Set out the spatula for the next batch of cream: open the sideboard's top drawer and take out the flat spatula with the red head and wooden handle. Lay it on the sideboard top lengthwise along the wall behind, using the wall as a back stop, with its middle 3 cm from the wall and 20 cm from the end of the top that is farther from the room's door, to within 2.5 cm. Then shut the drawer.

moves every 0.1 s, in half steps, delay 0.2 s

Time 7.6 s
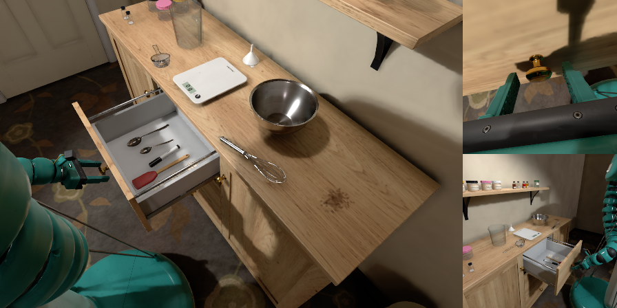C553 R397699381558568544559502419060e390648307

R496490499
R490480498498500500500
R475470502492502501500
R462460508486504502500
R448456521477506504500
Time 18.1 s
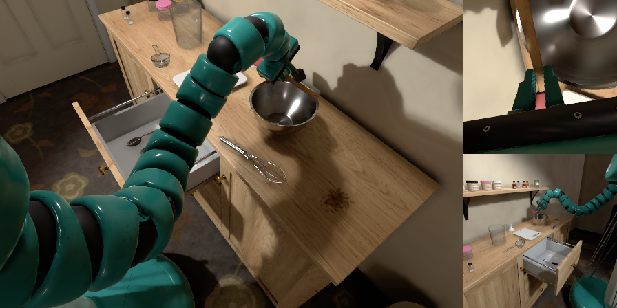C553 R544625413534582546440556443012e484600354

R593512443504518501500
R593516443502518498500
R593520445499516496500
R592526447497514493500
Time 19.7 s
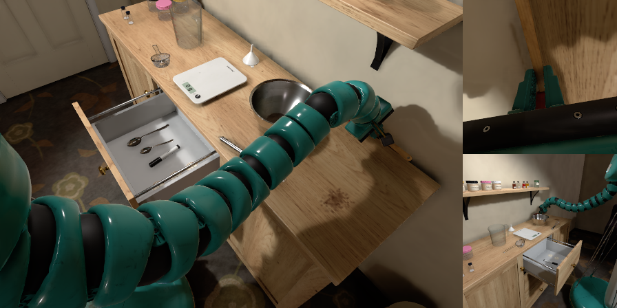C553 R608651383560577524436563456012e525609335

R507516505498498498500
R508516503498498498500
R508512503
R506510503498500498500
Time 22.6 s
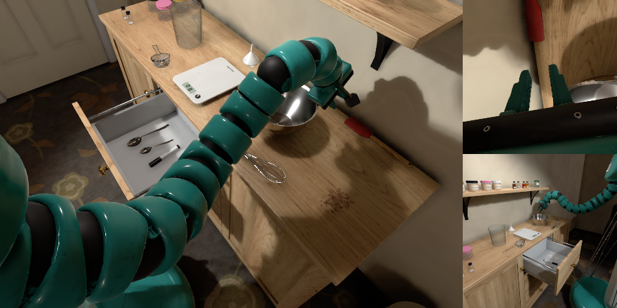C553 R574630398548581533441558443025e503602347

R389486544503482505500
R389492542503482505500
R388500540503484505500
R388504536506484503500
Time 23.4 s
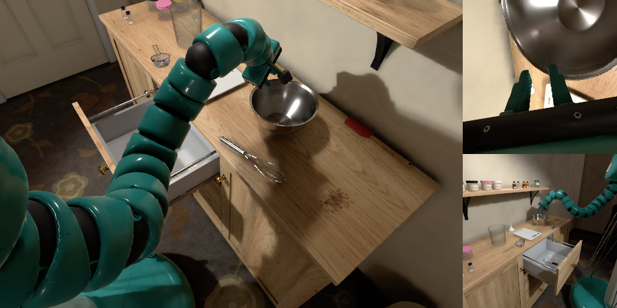C553 R528627414531581549453558433025e470602354

R387516521506482501500e409502486
R385512517506482501500
R387508511504482501500
R385508507504480501500
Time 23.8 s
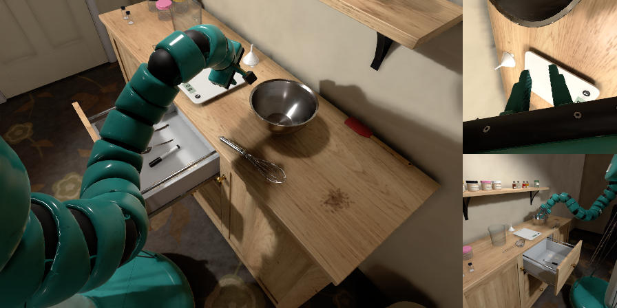C553 R504630420524579556462561430025e451604352

R386510503502480500500
R393508498502482498500
R434504497502490498500
R476502498
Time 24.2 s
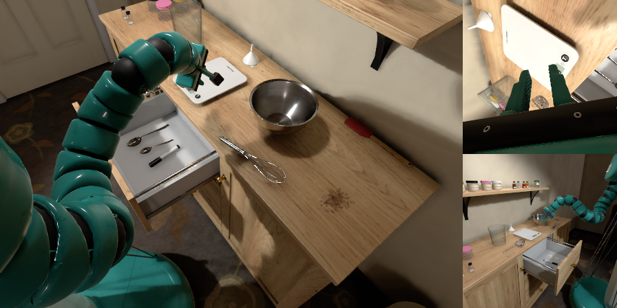C553 R479632421515578561472562427025e434605348

Re492482497
Re491476494
R480500497500496500540
R439504491500488498540e469518482
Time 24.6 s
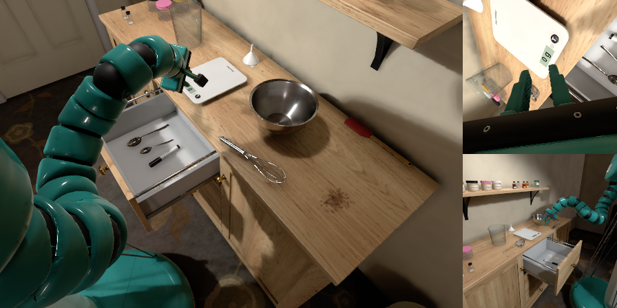C553 R471633421513577562476563426025e427605345

R401508485503484496540e446534470
R386508480503482496540e436530459
R386512476501482496540e433518452
R389516473501482494540e436520448
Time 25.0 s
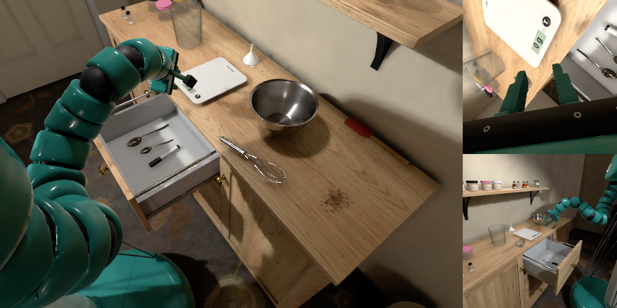C553 R460634420509576564482564425046e420607341

R389518471501482494540e440522445
R392516467499482492540
R394518466500484490530
R397522464500484490500
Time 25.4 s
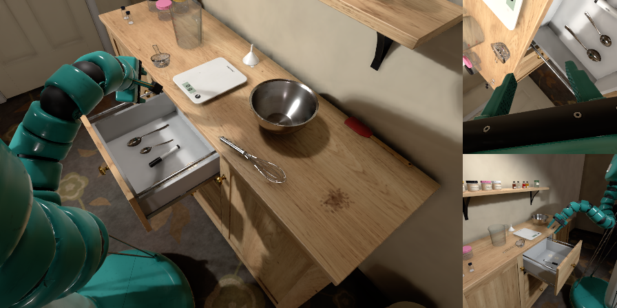C553 R436637414503576565495566425080e406611330

R399528460498484487500e450516437
R402532457499484484500e452518435
R406538455497484481500e467540442
R413544453496484477500e487564457
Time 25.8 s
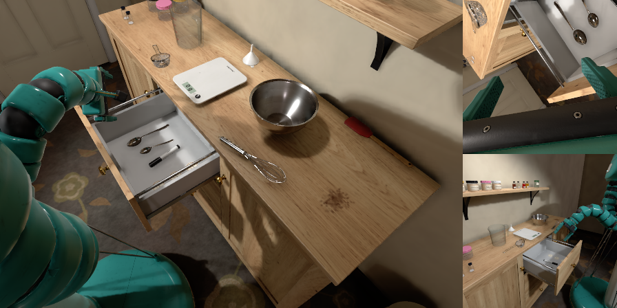C553 R414642406501576565509565424110e395615317

R423550454493486470500e498570467
R441556455491488468500e498558477
R460558461489490468500e495544481
R476560465488492465500e496538489
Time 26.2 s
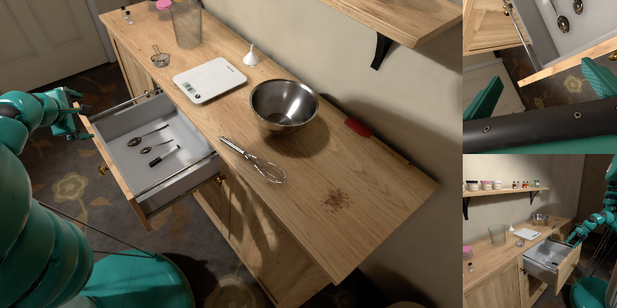C553 R395651396508577563529559424110e390626306

R487560469488492465500
R498560473488494465500
R508562475486496465500
R514564476485498467500
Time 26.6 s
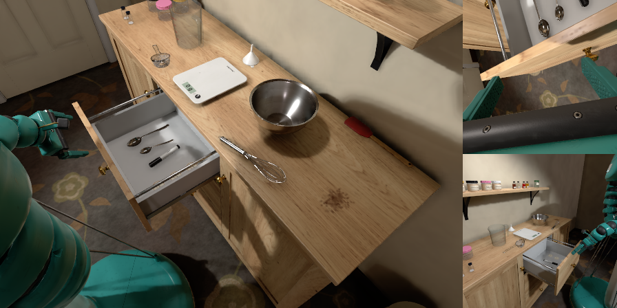C553 R389664388524578558547542423110e390635304

R518568479485500467500
R523576482487500467500
R525580484487498469500
R522576488490498476500
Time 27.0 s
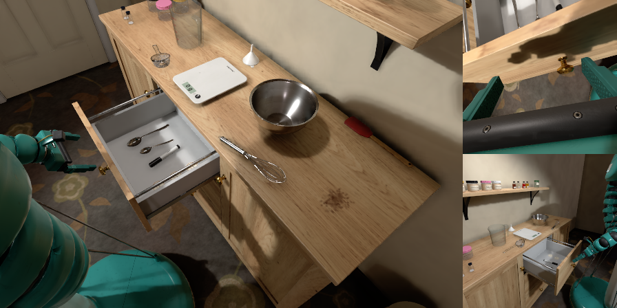C553 R391678384544575550557520420110e389641304

R515562493493500485500
R509544495495500493500
R504526499498500498500
R502510500
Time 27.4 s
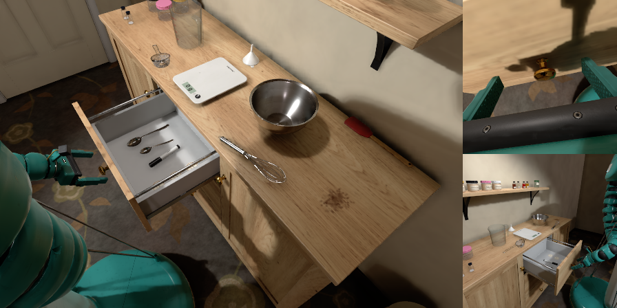C553 R396694381557568545559503420110e389647306

hold
hold
R507500505
R516500513
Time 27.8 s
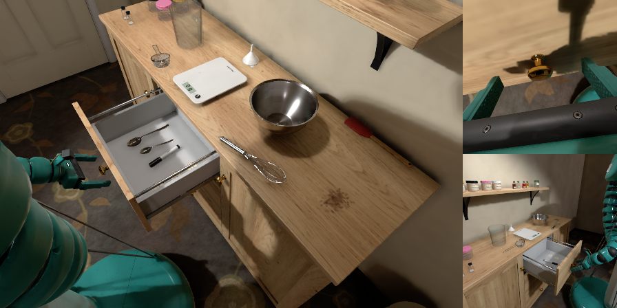C553 R397698381558568545559502419110e390648307

R529500521
R540500529
R558498542
R581498561
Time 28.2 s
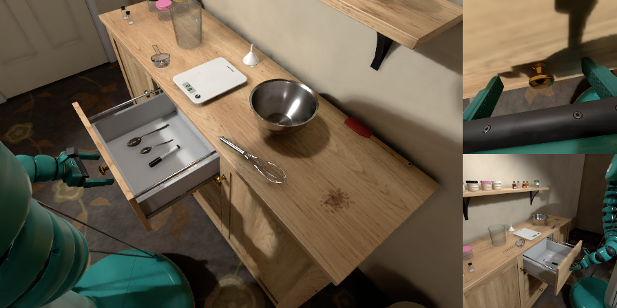C553 R400698383558568545559502420110e392648308

R594500569
R596500569
R596498569
R596498569
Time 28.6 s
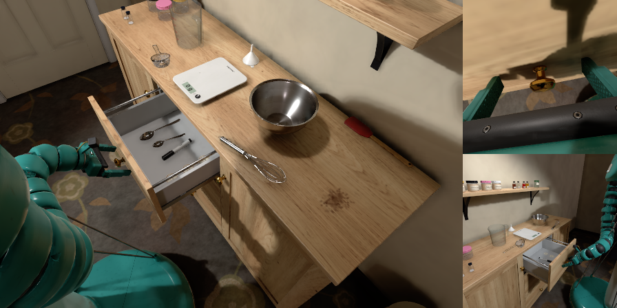C553 R413698393557569544559502420110e400650315

R596498569
R596498567
R596498567
R594498567
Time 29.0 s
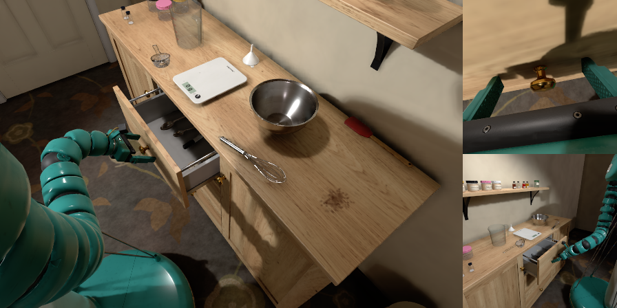C553 R432698407558569544559502419110e411650326

R587496562
R576496552
R558496538
R546496530
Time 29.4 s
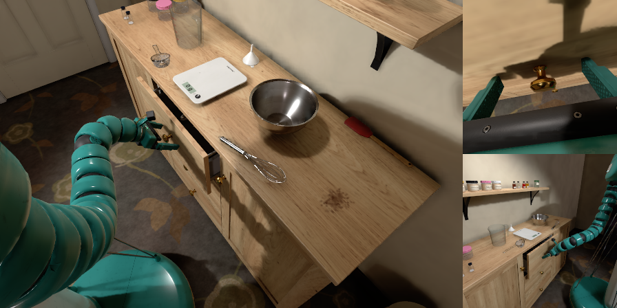C553 R450698420558569544559502419110e422648338

R533496522
R524496514
R515496509
hold
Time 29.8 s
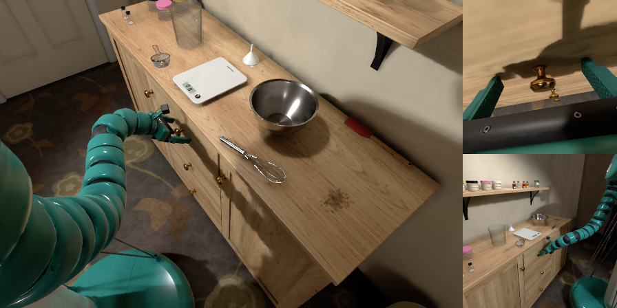C553 R458698427558569544559502419110e428646344

hold
R504492499
R493486493
R473478479
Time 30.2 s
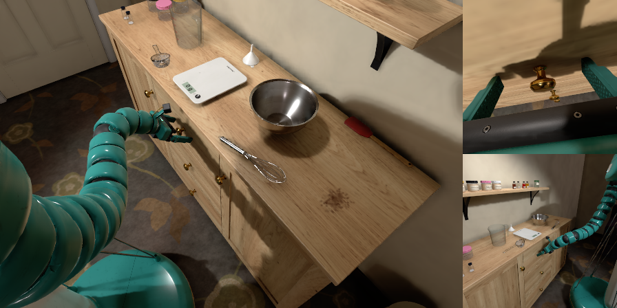C553 R459698427557569544559502419110e428645344

R453470466
R446466460
R450464463
R460476471
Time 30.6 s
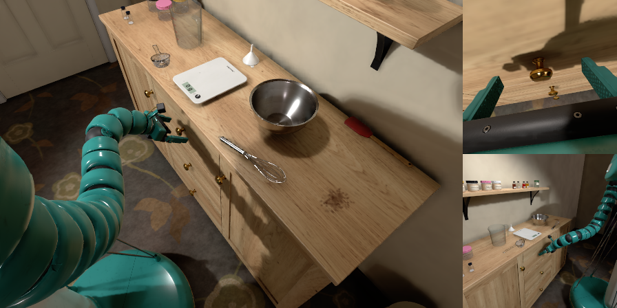C553 R454694423558568545560502420110e425646339

R475486481
R489494492
hold
R498498500
